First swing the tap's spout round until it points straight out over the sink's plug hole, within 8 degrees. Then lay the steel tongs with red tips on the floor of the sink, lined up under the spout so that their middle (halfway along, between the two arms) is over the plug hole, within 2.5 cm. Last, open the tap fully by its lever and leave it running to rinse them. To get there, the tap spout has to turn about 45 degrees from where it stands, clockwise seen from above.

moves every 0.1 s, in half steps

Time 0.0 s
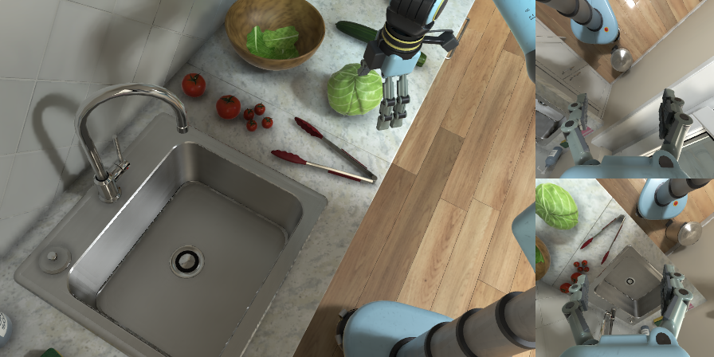C560 R561665390500600499526499404104e612624449 L615662213499600500527500404104e687576193

hold
R500494500e500494500 L500494500
R500480500e502478499 L500480500e500480500
R500464500e504454500 L500464500e501464502
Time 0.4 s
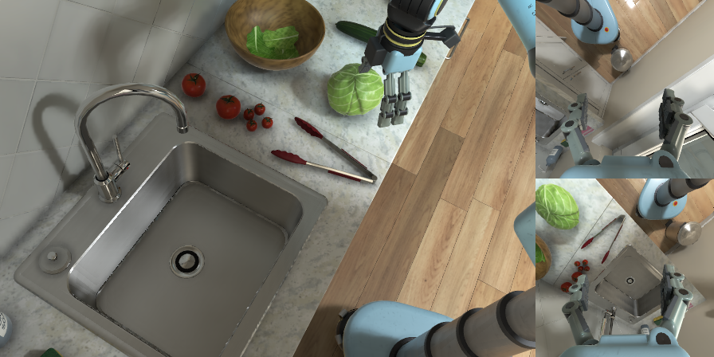C560 R561662390500600499526499404104e612622449 L615659213499600500527500404104e687574193

R502452499e510426497 L502452499e503454505
R502448499e513416495 L502448499e502450508
R500452500e508432498 L500452500e501454506
R500462500e498466501 L500464500e498462497
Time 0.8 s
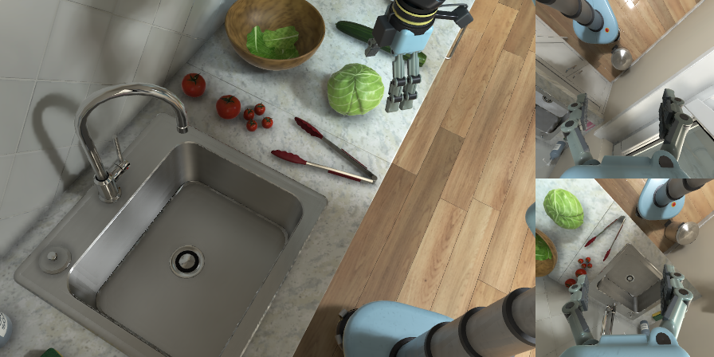C560 R561651390500600500526500404104e614606449 L616649213499600500527500404104e688564194

R499480498e489502504 L500480500e494476490
R499494498e492512502
L500500500
hold
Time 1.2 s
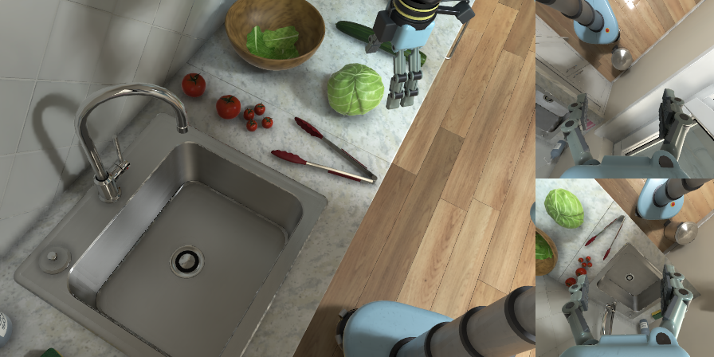C560 R561650390500600499526499404104e613606449 L615648213500600500527500404104e687561193

hold
hold
R499500498
R499502491495504499500
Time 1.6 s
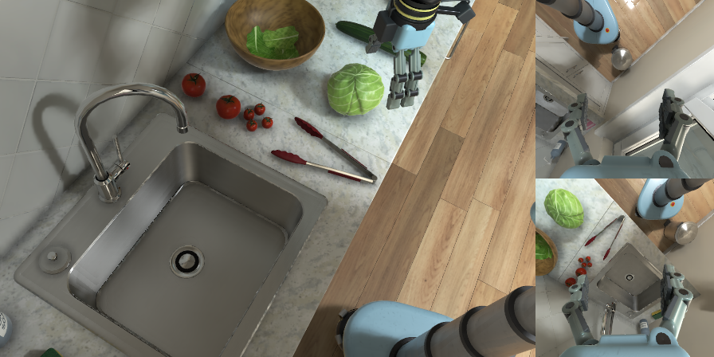C560 R561650390500600499526499403104e613604449 L615647213500600500527500404104e687561193

R501504478486510496500
R500508463478516494500
R498510448472524491500
R498508432462532487500
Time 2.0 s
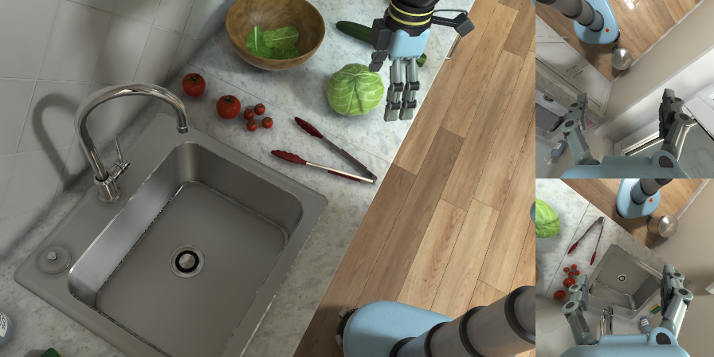C560 R560652381504598481511481402104e612608449 L615647213499600500527500404104e687561193

R496500417454540480500e489538502
R491492408446548471500e491534501
R485480402441556462500e491538501
R479466399436564454500e485552497
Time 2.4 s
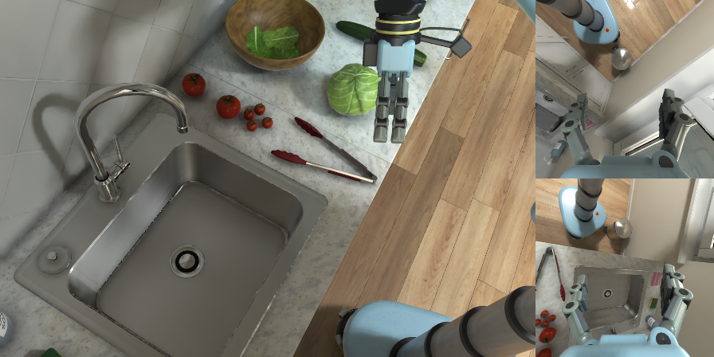C560 R558650361510580441467447422104e609616449 L616647213499600500527500404104e687561193

R465452404433570440500e489558497
R448438414427572427500e492564498
R429428433425576414500e492562493
R406428457422576402500e498566492
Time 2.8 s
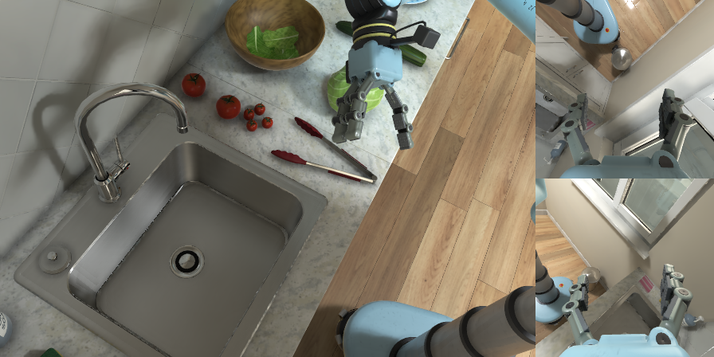C560 R546637345500534406409460485104e607628448 L616648213500600500527500404104e687561193

R385436488418574390500
R364450521413572382500
R348474553405568377500
R340494583403566381500
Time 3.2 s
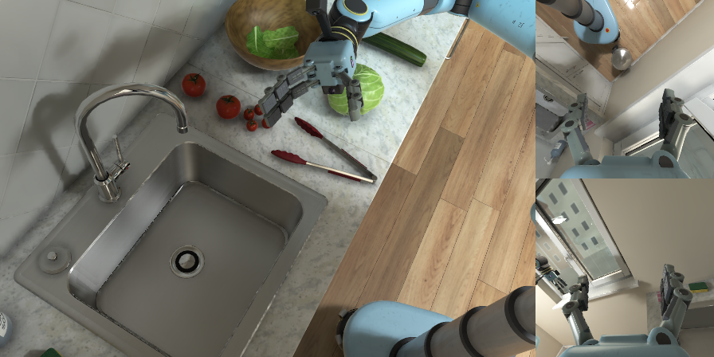C560 R521628350464491407414541529104e608643446 L616647213499600500527500404104e687561193

R346510605402562390500
R359518616404560406500
R379530619408556417500
R398542615413552426500
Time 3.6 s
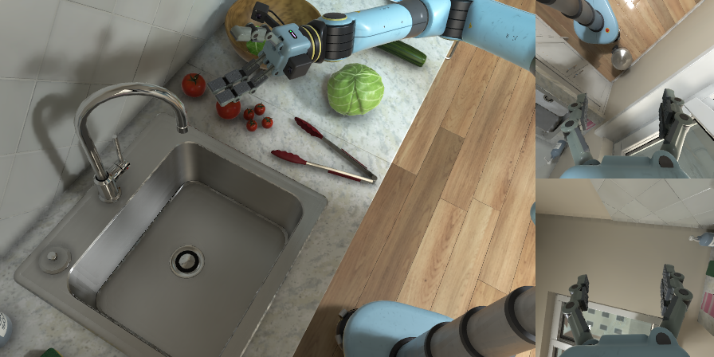C560 R489633377415482451483598492104e608655442 L616647213499600500527500404104e687561193

R418558605414550432500
R438574592415548434500
R456586576419542436500
R475594556424538440500
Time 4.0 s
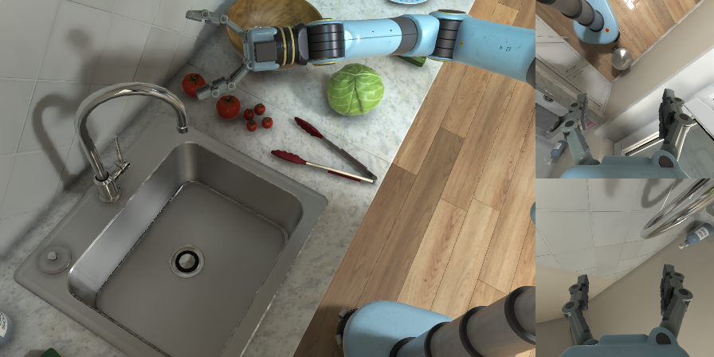C560 R477650395401508485516575435104e604664435 L615647213499600500527500404104e687561193

R490596538431536445500
R501594522438532448500
R509586508444528451500
R515576498453526455500
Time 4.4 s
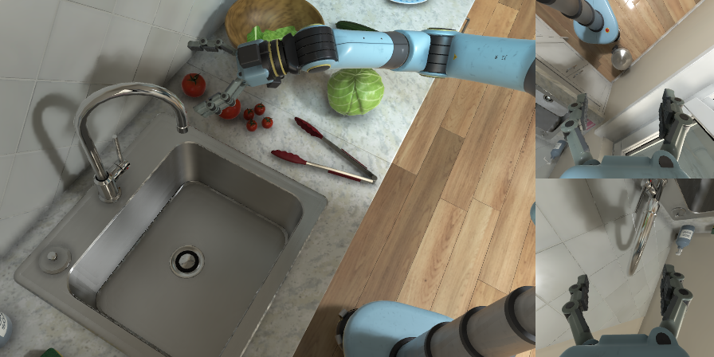C560 R478670399408540497517530406104e601671429 L616647213499600500527500404104e687561193

R520564491461522460500
R521554488467516466500
R518542487473512474500
R515530489481510479500
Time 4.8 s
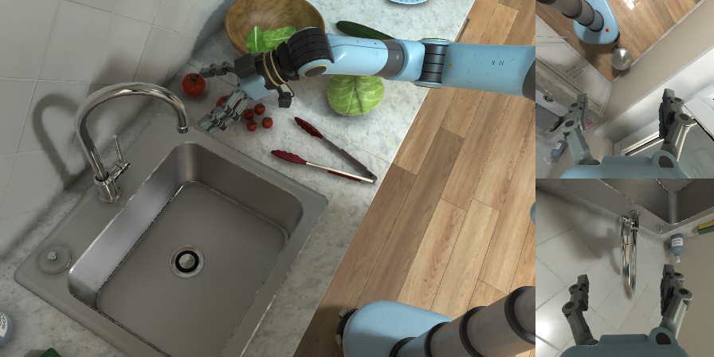C560 R482681396419559495509505401104e599674424 L616647213499600500527500404104e687561193

R511520491488508486500
R507510496493504492500
hold
hold
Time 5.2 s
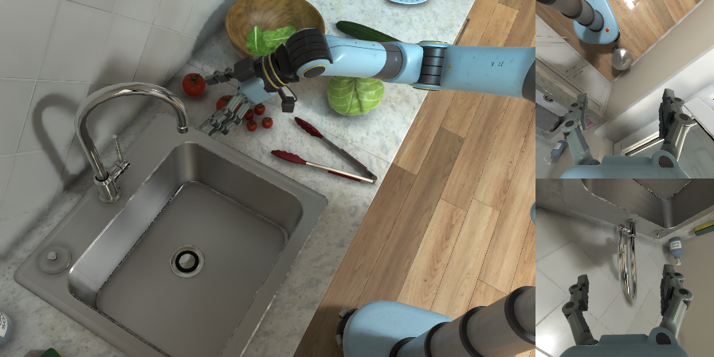C560 R483683395422563495506500400104e598674423 L616647213499600500527500404104e687561193

hold
hold
R478514499500500500460
R458530499500500500460
R444540500500500500460
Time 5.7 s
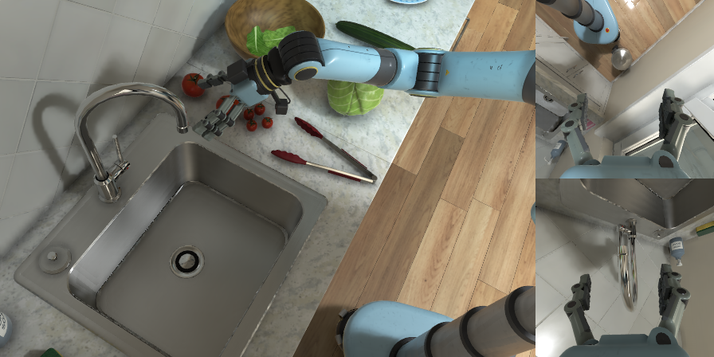C560 R479686395423563495507500400094e595677418 L616647213499600500527500404104e687561193

R443540501501500502468
R447536501
R459530501
R477518500
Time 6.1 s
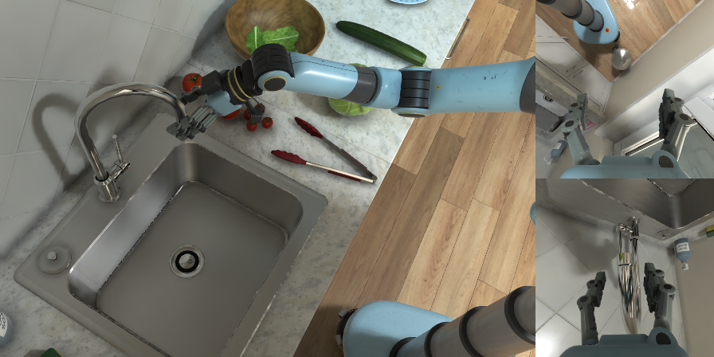C560 R467694395423563494507500400062e588679408 L615647213499600500527500404104e687561193

hold
R500500500
hold
R500500500500500500460
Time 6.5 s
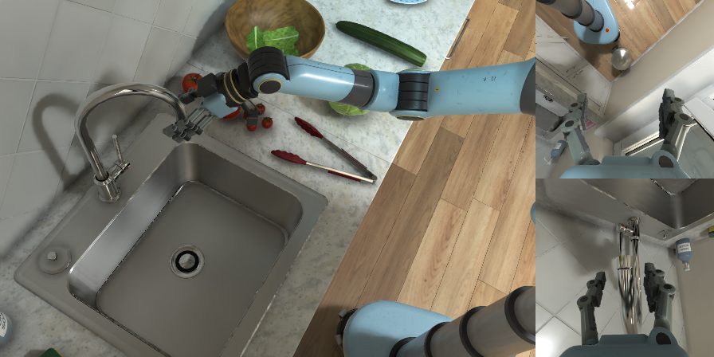C560 R466695395422563495507500400062e587679407 L616647213499600500527500404104e687561193

R500498500500500500460
R500498500500500500460
R500498500500500500461
hold
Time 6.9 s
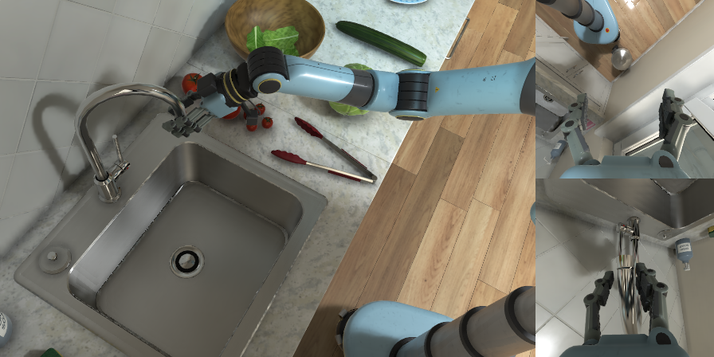C560 R466695395422563495507500400030e587679407 L616647213500600500527500404104e687561193

hold
R503500501
hold
R502500496500502500500
R507500475500508500500
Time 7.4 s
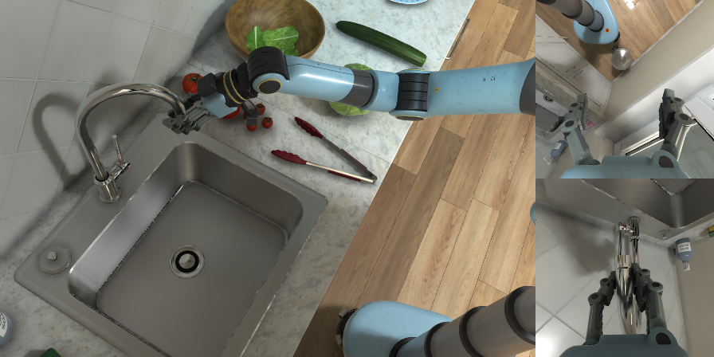C560 R466695395422563495506500400019e587680406 L615647213500600500527500404104e687561193

R510500450500516500500
R509500432502520499500
R505500425502522499500
R500500424500522500500
